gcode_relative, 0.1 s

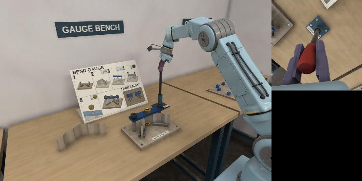R 671 -71 247, 17 29 -94, 86 -50 0, 21. Camera -10 550 492, 77 -51 -39, -56 -83 -3

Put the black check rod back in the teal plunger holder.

G91 G1 X-0.1 Y0.2 Z-12.1 A0.0 B0.0 C0.0 S0.0
